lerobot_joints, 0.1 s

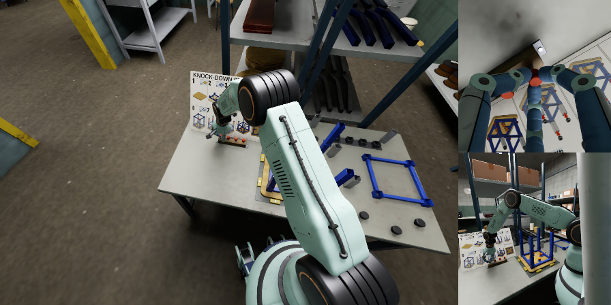R joints -10 52 79 -4 26 8, 622 114 63, 25 3 -97, 96 9 25, 11, tips 0 -12 145, 12 6 146, -12 7 146. Torso joints 267. Base. Camera 42 195 783, 54 -12 -84, -21 -98 0
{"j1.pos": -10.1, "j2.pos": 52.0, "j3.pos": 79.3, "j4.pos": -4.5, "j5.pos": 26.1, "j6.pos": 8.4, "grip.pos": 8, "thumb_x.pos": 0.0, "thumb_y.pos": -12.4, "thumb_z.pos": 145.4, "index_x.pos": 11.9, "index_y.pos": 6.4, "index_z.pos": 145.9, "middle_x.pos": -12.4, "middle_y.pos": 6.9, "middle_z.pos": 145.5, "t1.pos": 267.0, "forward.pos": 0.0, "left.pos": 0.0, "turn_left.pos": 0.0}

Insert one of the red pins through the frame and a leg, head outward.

{"j1.pos": -10.5, "j2.pos": 48.9, "j3.pos": 80.0, "j4.pos": -6.0, "j5.pos": 28.8, "j6.pos": 9.3, "grip.pos": 0, "thumb_x.pos": 0.0, "thumb_y.pos": 2.1, "thumb_z.pos": 137.5, "index_x.pos": -8.1, "index_y.pos": -4.6, "index_z.pos": 132.9, "middle_x.pos": 7.6, "middle_y.pos": -4.2, "middle_z.pos": 133.6, "t1.pos": 267.1, "forward.pos": 0.0, "left.pos": 0.0, "turn_left.pos": 0.0}
